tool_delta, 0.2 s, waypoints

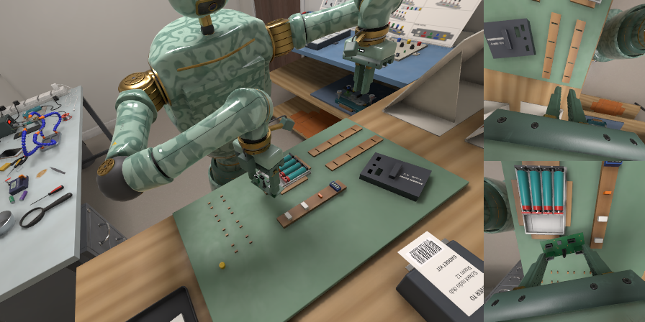R -34 440 380, 0 100 0, 69 0 -73, 68. L 262 353 593, -1 100 0, -48 0 87, 14. Base. Camera 533, -14 68 72, 98 20 0

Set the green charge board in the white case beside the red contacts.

R534473507501500521490 L500500500
